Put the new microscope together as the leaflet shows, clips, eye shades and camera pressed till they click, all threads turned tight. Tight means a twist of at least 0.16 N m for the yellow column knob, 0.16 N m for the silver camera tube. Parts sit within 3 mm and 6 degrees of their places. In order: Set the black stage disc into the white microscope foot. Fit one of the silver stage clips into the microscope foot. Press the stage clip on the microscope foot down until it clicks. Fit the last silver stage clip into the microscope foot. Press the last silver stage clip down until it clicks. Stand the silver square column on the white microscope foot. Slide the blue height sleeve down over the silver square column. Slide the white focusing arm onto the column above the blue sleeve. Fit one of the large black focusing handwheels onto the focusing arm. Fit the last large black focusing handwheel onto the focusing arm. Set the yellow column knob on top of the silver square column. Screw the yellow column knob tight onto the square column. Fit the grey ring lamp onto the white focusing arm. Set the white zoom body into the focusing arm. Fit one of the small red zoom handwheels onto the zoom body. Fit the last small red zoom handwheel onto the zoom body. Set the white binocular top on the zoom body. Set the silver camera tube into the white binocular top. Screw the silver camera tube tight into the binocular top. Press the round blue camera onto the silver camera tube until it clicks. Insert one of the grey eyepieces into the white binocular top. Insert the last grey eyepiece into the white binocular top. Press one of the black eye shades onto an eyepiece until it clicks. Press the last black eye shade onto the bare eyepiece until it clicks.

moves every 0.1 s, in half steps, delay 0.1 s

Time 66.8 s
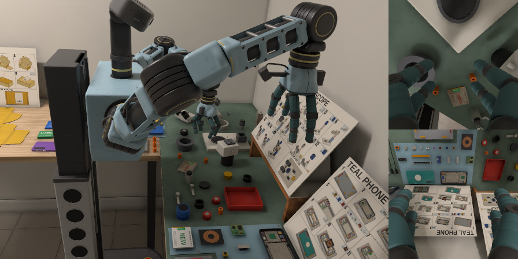C527 R561575415500600500486500599112t519434631i519566631m481566631r481434631e494550391 L524657553501600496576496435055t519536631i519465631m481465631r481535631e474585611

L468496425494592494500e540486475
L472498423496592493500
L477498422494590491500
L479500422494590491500
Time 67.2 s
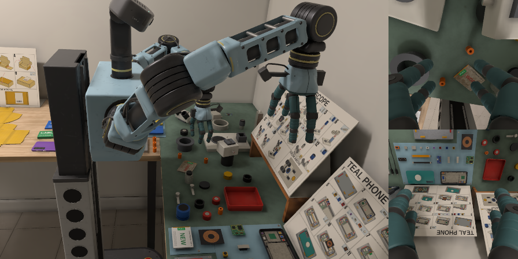C527 R561575414500600500486500599112t519434631i519566631m481566631r481434631e494550391 L519656540501600493535493407055t519536631i519464631m481465631r481535631e480583608

L482500422494590491500
L485502422494590491500
L488504419494590491500e558492451
L489504418494590489500
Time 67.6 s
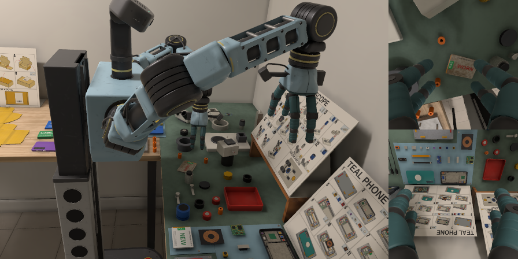C527 R561575414500600500486500599112t519434631i519566631m481566631r481434631e494550392 L517656528501600490485491402055t519536631i519464631m481465631r481535631e488582602

L489504415494590489500
L489504412494592486500
L489504409496592487500
L490506404494590486500
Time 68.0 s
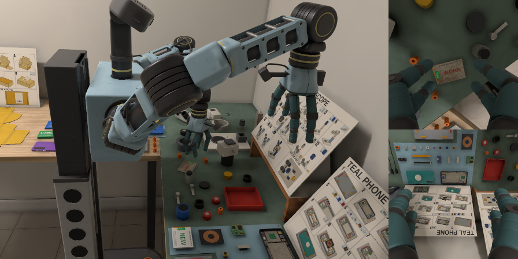C527 R561575414500600500486500599112t519434631i519566631m481566631r481434631e494550392 L515657514501599487439491421055t519536631i519464631m481465631r481535631e498581593

L488506397494588486500e556504414
L488506391494584486500
L487510392496574487500
L489522412496554490500
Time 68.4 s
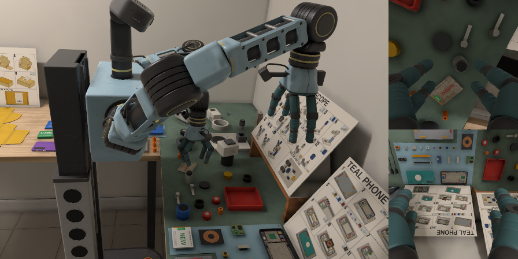C527 R561575414500600500486500599112t519434631i519566631m481566631r481434631e494550391 L514658498502599485408496460055t519536631i519464631m481465631r481535631e507582580

L493532439496534493500
L496530467
hold
hold
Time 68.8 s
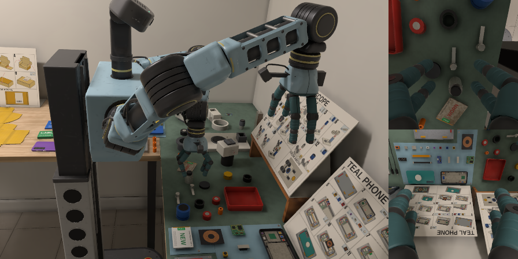C527 R561575414500600501486499599112t519434631i519566631m481566631r481434631e494550391 L513662486502599483401499484055t519536631i519464631m481465631r481535631e513584569

hold
hold
L499520499t500494500i500506500m500506500r500494500
L499540496500502500500t500488500i500512500m500512500r500488500
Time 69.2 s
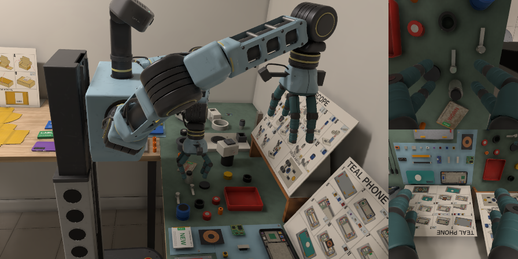C527 R561575414500600501486499599112t519434631i519566631m481566631r481434631e494550391 L513663486502598483401500485055t519536631i519465631m481465631r481535631e513585568

L499554493t500488500m500512500r500488500
L499556493t500489500i500512500m500512500r500488500
L499548493t500497500i500505499m500505499r500495499
L499538496t500489497i500518495m500518495r500482495
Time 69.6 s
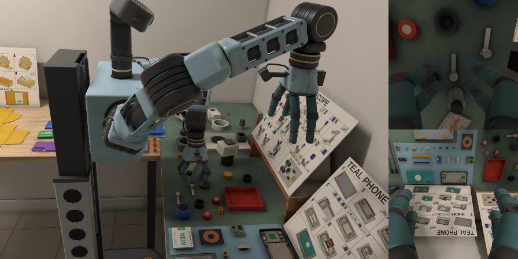C527 R561575414500600501486499599112t519434631i519566631m481566631r481434631e494550391 L513671484502599483401499486030t519523631i519477631m481477631r481523631e514589566

L497528497t500498499i500504499m500504499r500496499
L499522499t500489496i500516494m500517494r500483494
L499514499t500502502i500495503m500495503r500505503
Lt500499501i500503500m500503500r500497500
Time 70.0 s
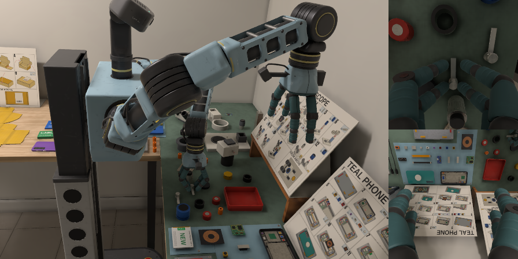C527 R561575414500600501486499599112t519434631i519566631m481566631r481434631e494550391 L513676484502599483401499486011t519515628i519488628m481487628r481513628e515592564

Lt500505503i500492504m500494503r500506503
hold
Lm500494502r500506502
Lm500497501r500503501
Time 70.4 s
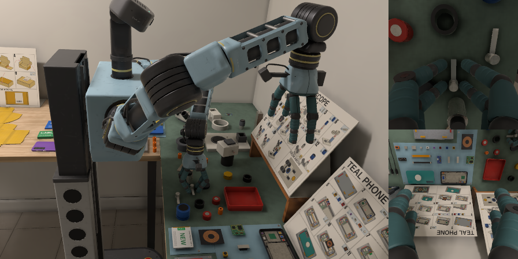C527 R561575414500600501486499599112t519434631i519566631m481566631r481434631e494550391 L513677483502598483401499486020t519519631i519483631m481482631r481518631e515592563

Lt500491500i500508500m500508500r500492500
Li500508500
Li500508500m500509500r500491500
Lm500506500r500494500
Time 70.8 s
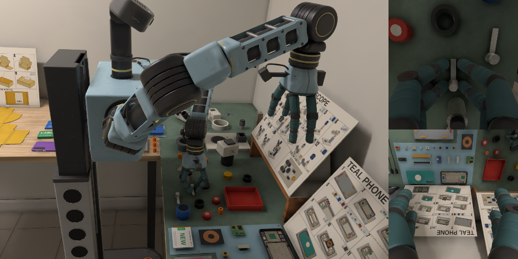C527 R561575414500600501486499599112t519434631i519566631m481566631r481434631e494550391 L513677483502598483401499486008t519512631i519488631m481486632r481514632e515592563

Lm500509498r500490498
Lm500512497r500488497
Lm500514495r500486495
Lm500515494r500485494
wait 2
L497476503
L499454507500496500500
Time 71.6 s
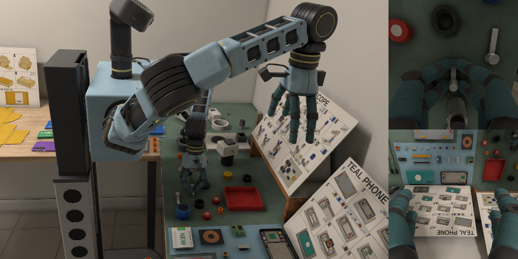C527 R561575414500600501486499599112t519434631i519566631m481566631r481434631e494550391 L513676483502599483401499486003t519510631i519490631m481487633r481513633e515592563

L507436524500478503500e488462531
L514434545501456510500e481462549
L522438565501434516500e473464566
L526446575501420518500
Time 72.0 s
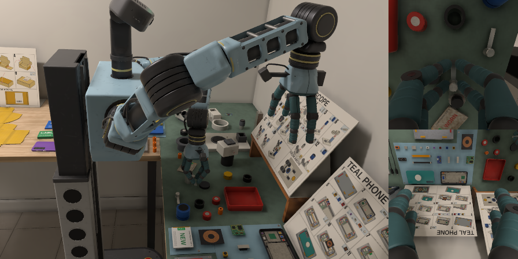C527 R561575414500600501486499599112t519434631i519566631m481566631r481434631e494550391 L515667488502599483404497472003t519510631i519490631m481488633r481513633e514588568

L526452575503414520500
L526456572505412520500
L523460567505410520500
L524462564507410521500
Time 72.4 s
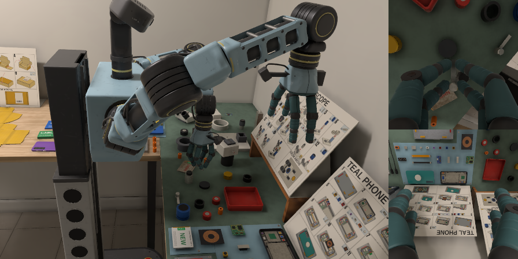C527 R561575414500600501486499599112t519434631i519566631m481566631r481434631e494550392 L519659499499599485428489432003t519510631i519490631m481488633r481513633e508583579

L522466562508410520500
L522466560507410518500e470480538
L521468558508410517500e471480534
L519468557508410517500e471480531
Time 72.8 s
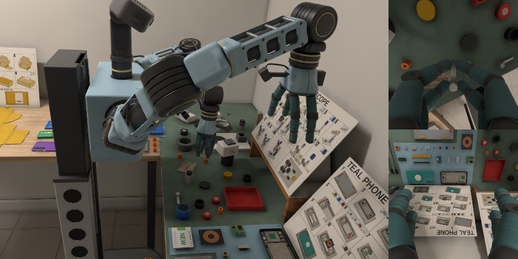C527 R561575414500600501486499599112t519434631i519566631m481566631r481434631e494550392 L523654509495599486471486406003t519510631i519490631m481487633r481513633e503581587

L518470555510410518500e474482525
L518470552510412518500
L518472552511412517500
L519476554511412517500
